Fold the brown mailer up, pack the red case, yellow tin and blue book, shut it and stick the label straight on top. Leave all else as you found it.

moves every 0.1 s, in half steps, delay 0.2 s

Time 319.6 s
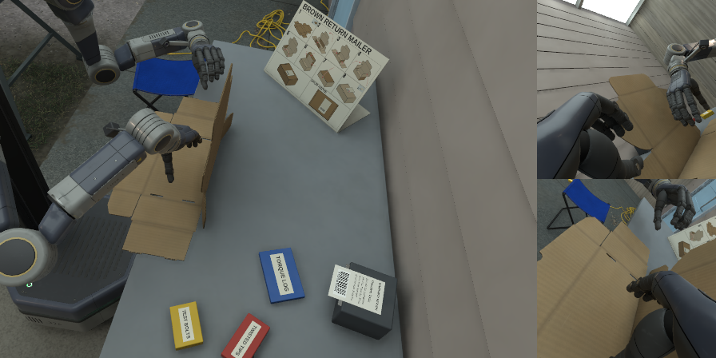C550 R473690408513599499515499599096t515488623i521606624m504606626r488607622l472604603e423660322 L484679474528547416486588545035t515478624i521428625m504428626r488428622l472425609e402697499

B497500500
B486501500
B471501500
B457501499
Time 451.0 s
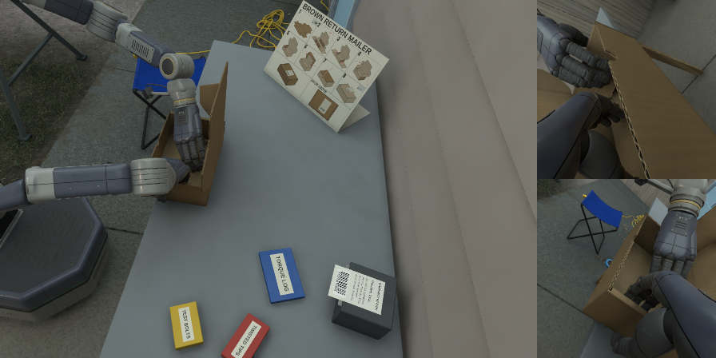C550 R468701391501600502511498599048t515524624i521587625m504587625r488584621l473576609e396656343 L483706427545589492511504599089t508505624i516401625m504402625r488402622l472401605e410666508

R499500492514500499500
R499498492514502499500i500496500l499500500
R500498490514502499500t500501500i500496500m500498500
R500498490514500499500t500501500i500496500
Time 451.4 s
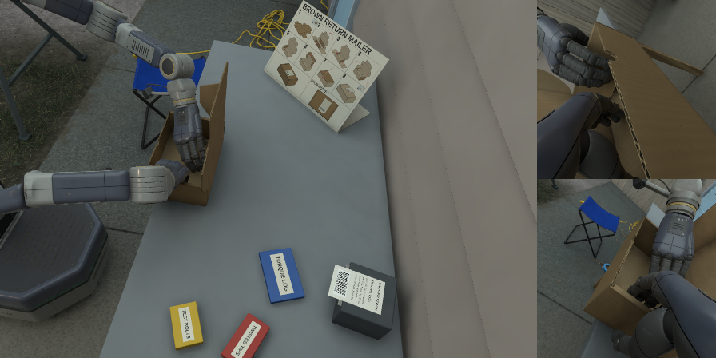C550 R468701391501600508510491599042t515528623i521585625m504586626r488584621l473583609e395657343 L483706427545589492511504599089t508505624i516401625m504402625r488402622l472401605e410666508

R499498492514500499500t500503500i500495500m500497500
R499500492513500498500t500504499i500495500m500497499e495504495
R501500492510500500500t500505499i500494500m500496499r500499500e497500495
R501498494506500499500t500505499i500493500r500498500e500500498
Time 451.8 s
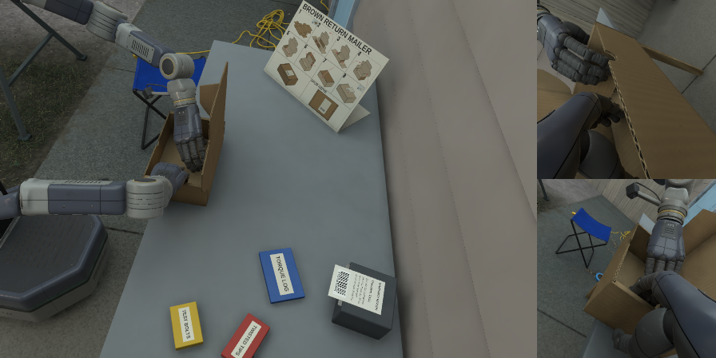C550 R468701389502598519511481598039t515530623i521584625m504584626r488584621l472583609e393659342 L483706427545589492511504599089t508505624i516401625m504402625r488402622l472401605e410666508

Rt501505499i500493500m500496500
Rt501505499i500492499m500496500r500498500
R500500498502500500500t501506499i500492499m500496500r500498500
Rt500506498i500491499m500495499r500498500
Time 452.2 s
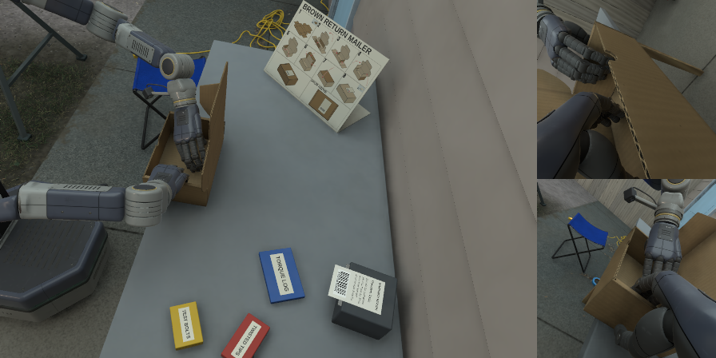C550 R468701389503598522510478597030t516536622i521581626m504581625r488582621l472583609e392659342 L483706427545589492511504599089t508505624i516401625m504402625r488402622l472401605e410666508

Rt500506498i500491499m500495499r500498500l500499500
Rt500506498i500490499m500495499r500498500
Rt500505498i500490498m500495499r500497500
Rt501506498i500489498m500495499
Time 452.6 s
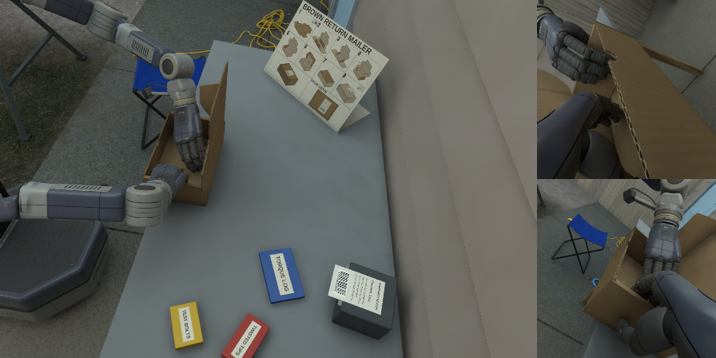C550 R468701389503597523510477597021t516542620i521578625m504578625r488580621l472583609e392659342 L483706427545589492511504599089t508505624i516401625m504402625r488402622l472401605e410666508

Rt501507497m500495499r500497500l500499500
Rt501508497i499489498m500495499r500497500
Rt501509496i499488498m500494499
R499500492502500500500t501510496i499487498r500497500l500499500
R500500490t501511496m500494499
R500500490502502500500t501512495i500486497m500493498r500496499
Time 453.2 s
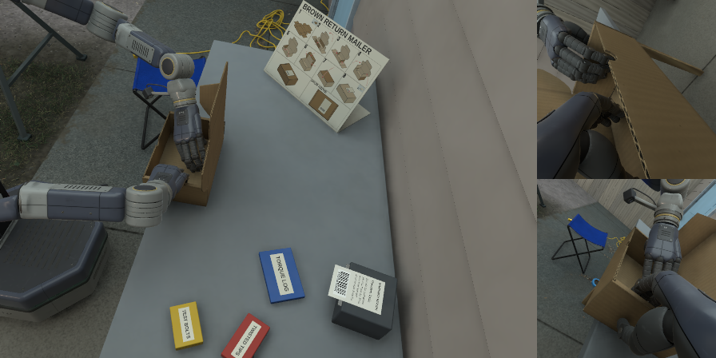C550 R468701389503597523510477597018t516544620i521576625m504577625r488577622l472581609e392659342 L483706427545589492511504599089t508505624i516401625m504402625r488402622l472401605e410666508

Ri500484497m500492498l500499500
Rt502513494i500483497m500491498
Rt502514493l500499500
Rt502515492i500482496m500490498l500498500
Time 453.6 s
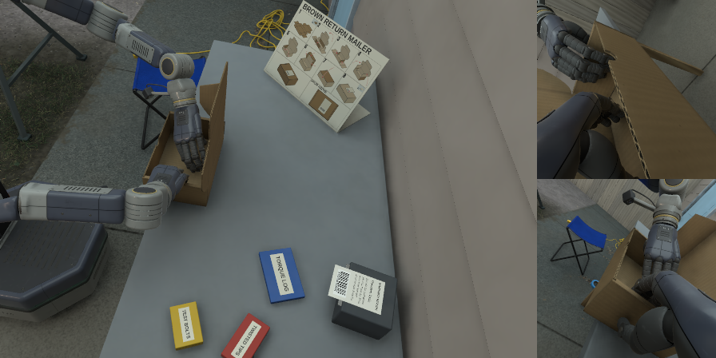C550 R468701389503597524510476596017t516545620i521577625m504577625r487577622l472580609e392660342 L483706427545589492511504599088t508505624i516401625m504402625r488402622l472401605e410666508

Rt502516492i500481496
Rr500495499
Rl500498500
hold
Rt503517492
Rl500498500
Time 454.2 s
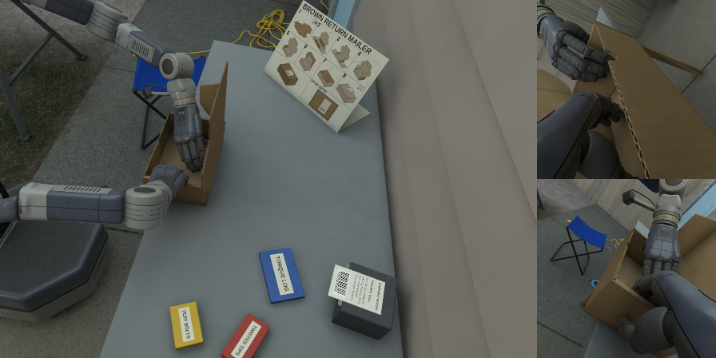C550 R468701389503597524510476596017t516545620i521576625m504577625r487577621l472578609e392660342 L483706427545589492511504599088t508505624i516401625m504402625r488402622l472401605e410666508

R500498488504500499500
R500498486509502497500
R500498486506502499500t502517491m501489497l500498500
hold
hold
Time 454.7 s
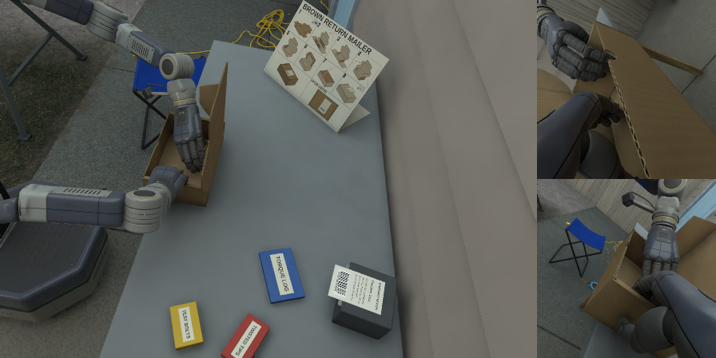C550 R468701389503597526510474596016t516545620i521576625m504577625r487577621l472576609e392660342 L483706427545589492511504599089t508505624i517400625m504402625r488402622l472401605e410666508

hold
hold
hold
hold
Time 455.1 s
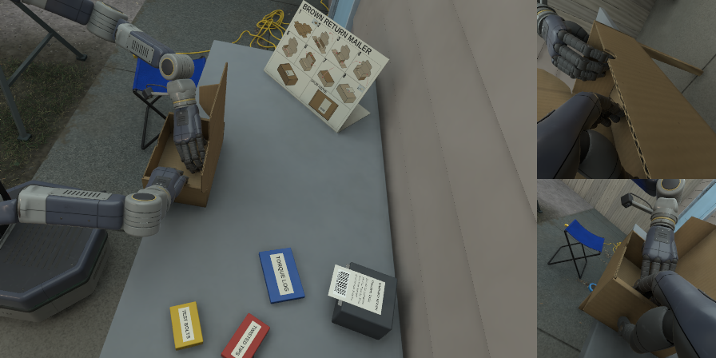C550 R468701388503596528510472596014t516546620i521575625m504575625r487576621l472576609e392660342 L483706427545589492511503599089t508505624i517400624m504402625r488402622l472401605e410666508

Ri499482496l500498500
hold
R499498492502502498500
R499498492506502499500
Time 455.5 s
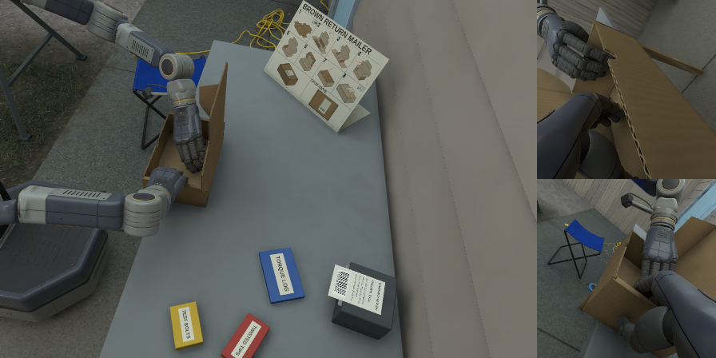C550 R468701388503596528510472596014t516546620i521575625m504575625r487576621l473576609e392660342 L483706427545589492511503599089t508505624i517400624m504402625r488402622l472401605e410666508

R501498492510502500500
R501498492510502500500
R501498492511502498500
R501496492511500498500t502517492m500491498r501496500l500497500
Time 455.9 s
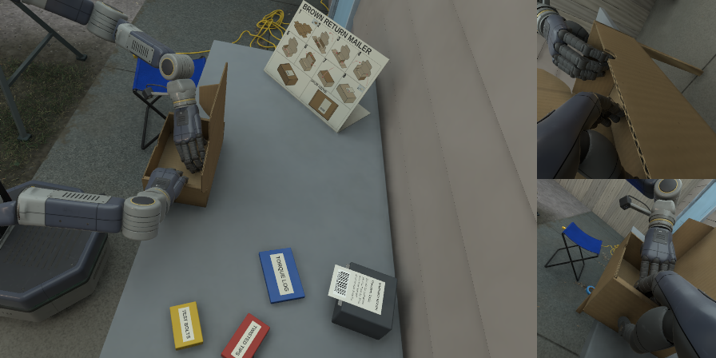C550 R468701388503595530510470595013t516546620i521574625m504574625r487575621l472576609e391661342 L483706427545589492511503599089t508505624i517400624m504402625r488402622l472401605e410666508

R501496492508502499500
hold
hold
Rt502518491i500483496r500496499
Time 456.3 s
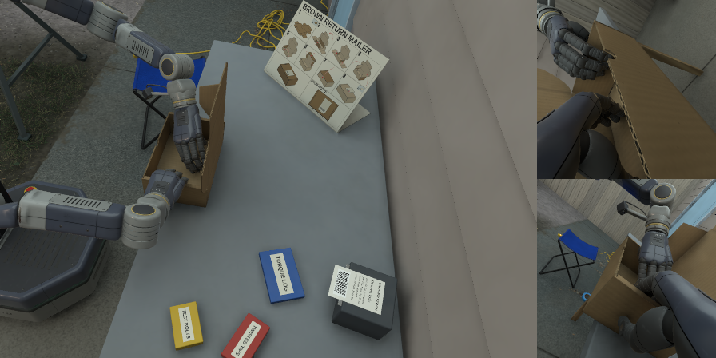C550 R468701388504593537509463593011t516547620i521572625m504573625r488574622l472576609e391662343 L483706427545589492511503599089t508505624i517400624m504402625r488402622l472401605e410666508

hold
hold
hold
hold
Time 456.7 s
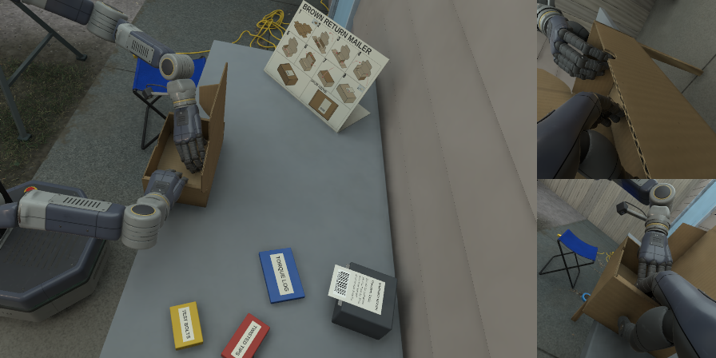C550 R468701388504593536509463593010t516547620i521572625m504572625r488573621l473576609e391662343 L483706427545589492511503599089t508505624i517400624m504402625r488402622l472401605e410666508

R501498496488502500500
R502500500473502501500
R502506502469502503500t502518490i499483495m500491497l500497500
R502510502469502505500
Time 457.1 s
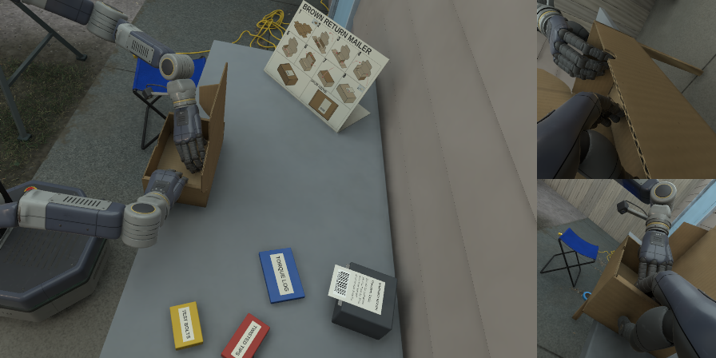C550 R468701388504594533509467594010t516547620i521572625m504572625r488573621l473575609e392661342 L483706427545589492511503599089t508505624i517400624m504402625r488402622l472401605e410666508

R502514502467502504500e514476499
R502518502465502504500t503520489m500492498l500498500e516474501
R502522500473500503500
R503522496485500503500t503521489r500497500l500498500
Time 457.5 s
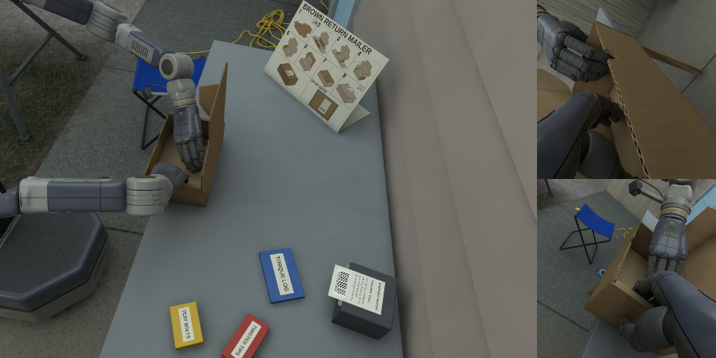C550 R468701388502599511510489599010t516546621i521571625m504571624r488572621l473573609e394657342 L483706427545589492511503599089t508505624i516400624m504402625r488402622l472401605e410666508

R501518494500502502500
R499514492512502500500
R500510490518500499500r500497500l500498500
R501508492520500500500
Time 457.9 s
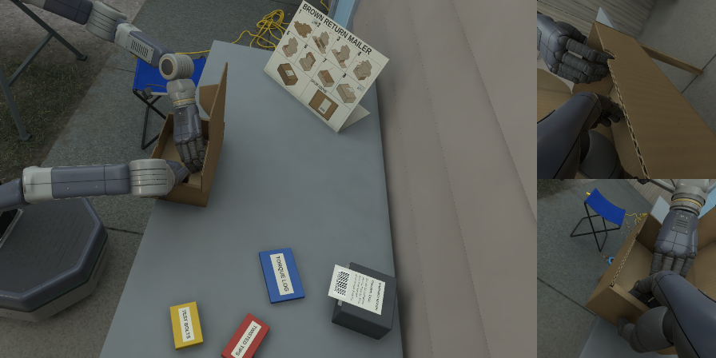C550 R468700389501600502510498599011t516545621i521570624m504570623r488571621l473571609e395654342 L483706427545589492511503599089t508505624i516400624m504402625r488402622l472401605e410666508

R501506494518502499500
R501504494516502499500r500495499
R501504496514502499500
R500502498514502499500
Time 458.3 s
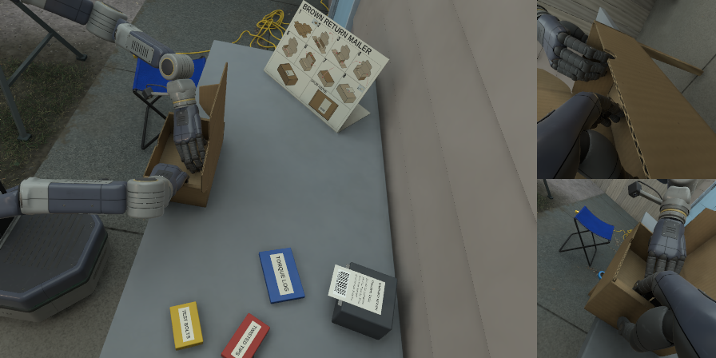C550 R468701388502599517510483598008t516546621i521569624m504570624r488571622l473570609e393658342 L483706427545589492511503599089t508505624i517400624m504402625r488402622l472401605e410666508

Rt502518491m500494499r500496499l500497500
Rr500496499
R502500500i500487497
hold
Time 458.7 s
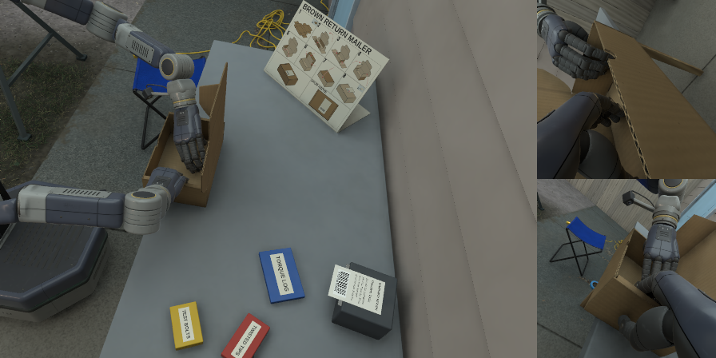C550 R468701388503597526510474596004t516548620i521567624m504567624r488568621l473571609e392660342 L483706427545589492511503599089t508505624i517400624m504402625r488402622l472401605e410666508

Rm501495498
Ri499487496r500496499
hold
Rm500495498
hold
R502500502490502500500
R502500502479502502500
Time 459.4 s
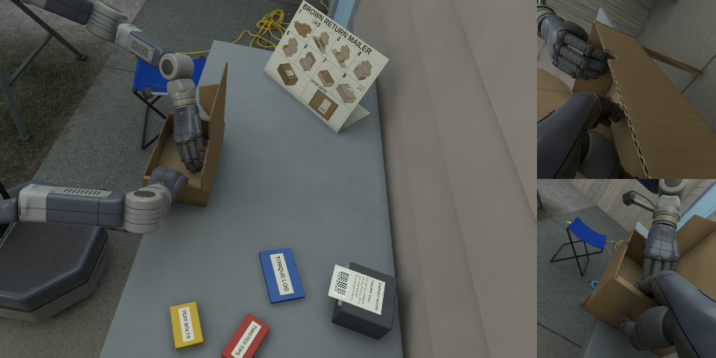C550 R468701388503597525510475596004t516548620i521566625m505567624r487568621l473570609e392660342 L483706427545589492511503599089t508505624i516400624m504402625r488402622l472401605e410666508

R501502504475502502500
R503504505473500501500
R503508505477500502500t503519490m500494498r501496499l500497500e512478500
R502512502483502503500
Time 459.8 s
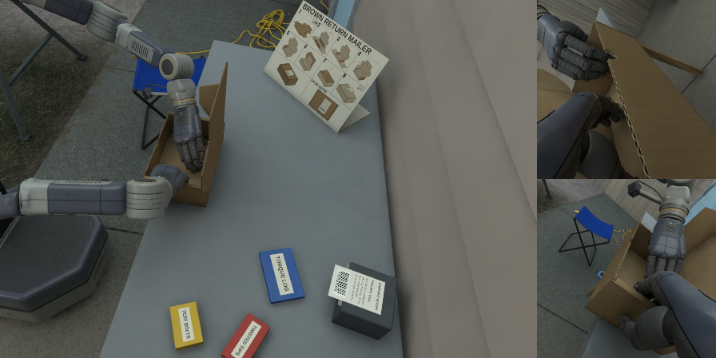C550 R468701388502599513510487599004t516548620i521566625m504567624r487567621l473569609e393658342 L483706427545589492511503599089t508505624i516400624m504402625r488402622l472401605e410666508

hold
R502516500
hold
hold
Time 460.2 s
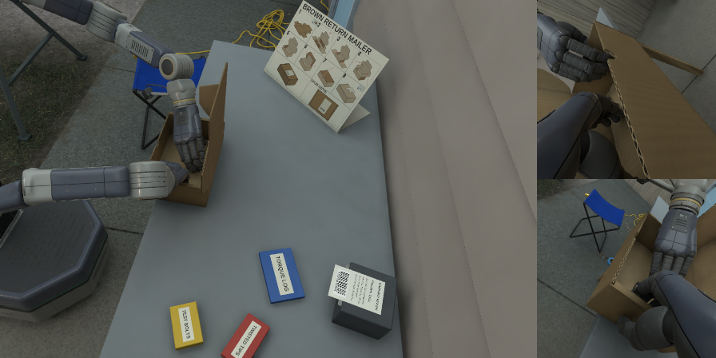C550 R468701388501600501510499599004t517547621i521566624m504567623r488567621l473567609e395654342 L483706427545589492511503599089t508505624i516400624m504402625r488402622l472401605e410666508

R502512500t501515493i500490497m500496499r500498500
R502510502t500505498i500497499m500499500r500499500
R501506506t500499500i500501500m500501500r500501500l500501500
R501502508t500498500i500502500m500502500r500502500l500503500
R501500508t500498500i500504500m500504500r500504500l500504500
R501494508t500497499i500505500m500505500r500505500l500505500
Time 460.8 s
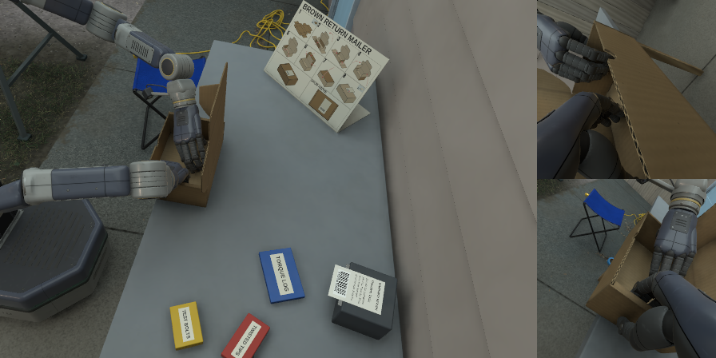C550 R468701388501600501510499599006t517545621i521566624m504567624r488567621l473567609e396654342 L483706427545589492511503599089t508505624i516400624m504402625r488402622l472401605e410666508

R501476506t499477502i500513501m500513501r500512500l500511500
R501456504t499471501l500510500
R500446502t499473502i500506501m500507502r500506500
R498448500t499489501m500500501
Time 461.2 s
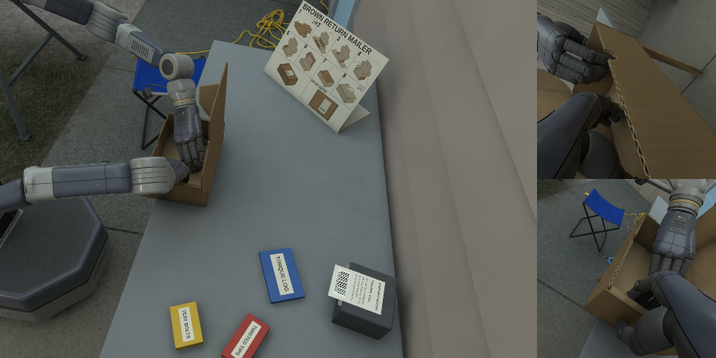C550 R468698389500600501511499599020t516537622i521573625m504573624r488573621l473573609e396653342 L483706427545589492511504599089t508505624i517400624m504402625r488402622l472401605e410666508

R501458494
R504472489t500502500i500499500m500498500
R505480481
R506484477t500501500
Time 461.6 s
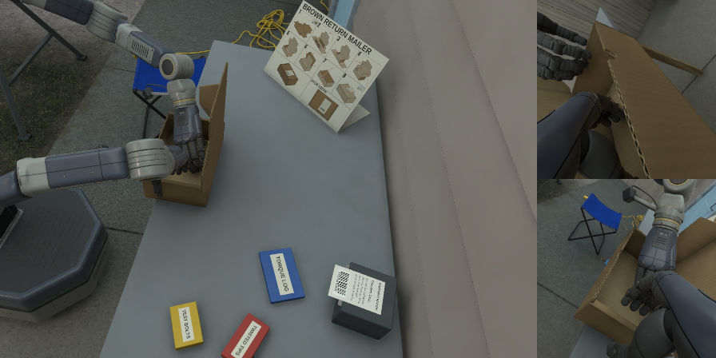C550 R468688389501600501511499599050t515514624i521579626m504579625r488579621l473580609e397649341 L483706427545589492511503599089t508505624i516400624m504402625r488402622l472401605e410666508

R507490475
R506498479
R504510489e500494498
R503522496
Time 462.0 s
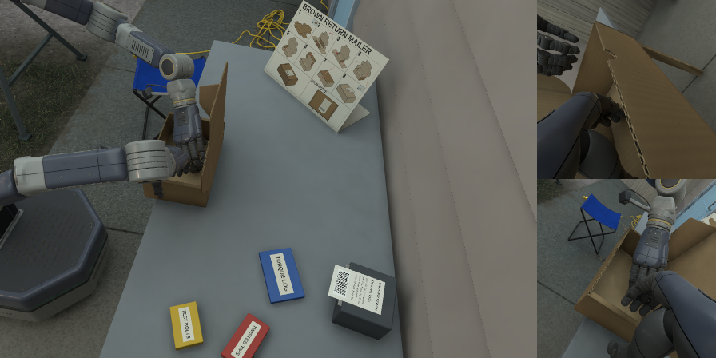C550 R469684385500600501511499599048t515515624i521578626m504578625r488579621l473580609e397647340 L483706427545589492511503599089t508505624i517400624m504402625r488402622l472401605e410666508

R500526500
R500526502
R500526500
hold
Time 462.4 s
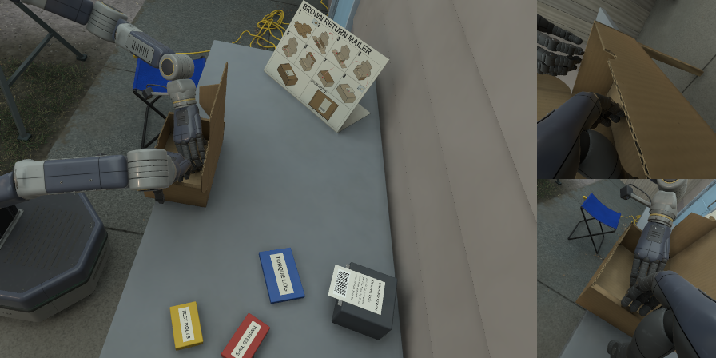C550 R470686383501600501511498599048t515515624i521577625m504578625r488579621l473580609e397647340 L483706427545589492511503599089t508505624i516400624m504402625r488402622l472401605e410666508

Ri500502501
hold
R499518496m500501501
R500500498
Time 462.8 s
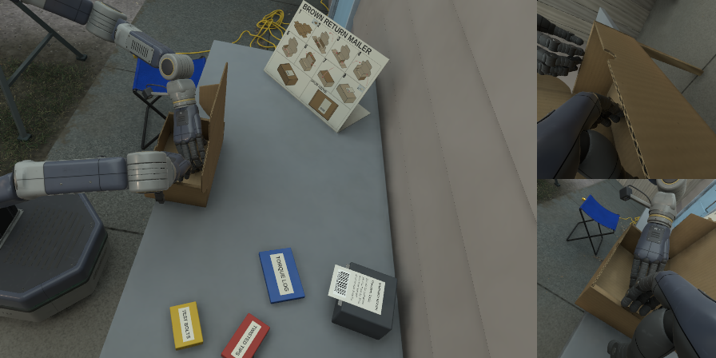C550 R470687383501600503511497599047t515515624i521577625m504578625r488579621l473580609e397647340 L483706427545589492511503599089t508505624i516400624m504402625r488402622l472401605e410666508

R500482498494500501500i500502501
R499470496
R497470485i500500499
R493484472i500499499
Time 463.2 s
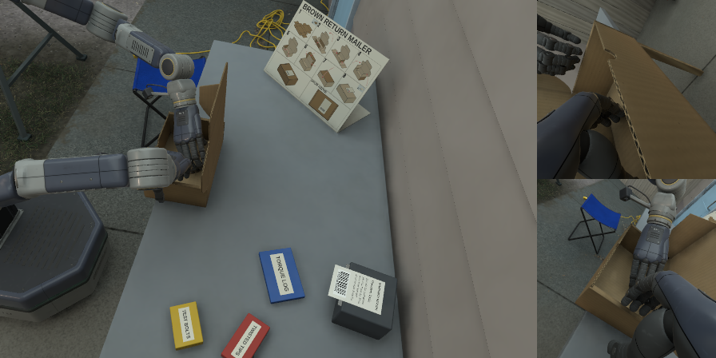C550 R470684383500600501510499599049t515515624i521579626m504579626r488579621l473580609e398647340 L483706427545589492511504599089t508505624i517400624m504402625r488402622l472401605e410666508

R491492460
R487496435500502502500e480492474
R484494418502506502500e477490468
R495492426507516505500e482492476
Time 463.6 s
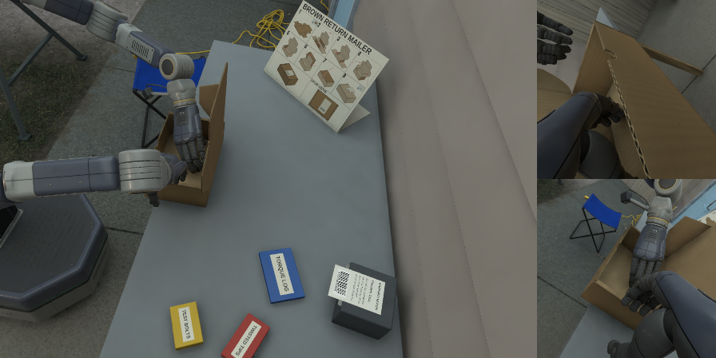C550 R468681375501600500511499599048t515515624i521579625m504579626r488579621l473580609e396645337 L483706427545589492511503599089t508505624i517400624m504402625r488402622l472401605e410666508

R509492449513524508500
R517492473512530510500
R523492488513532508500
R524492492515532509500
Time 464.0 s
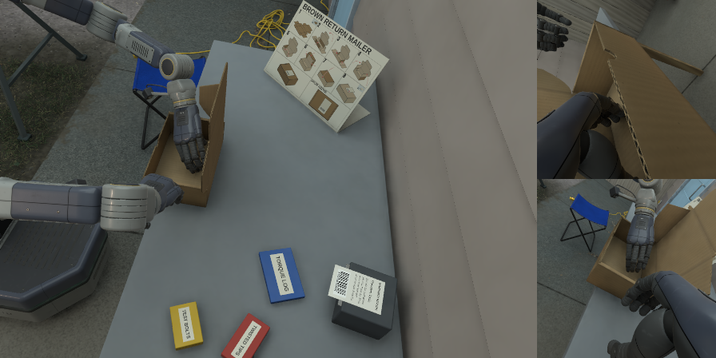C550 R468679361496600507524494597048t515515624i521578625m504579626r488579621l473580609e392643332 L483706427545589492511504599089t508505624i517400624m504402625r488402622l472401605e410666508

R523492494514532511500
R523492494512532510500
R523492494513532508500
R522492492515532509500
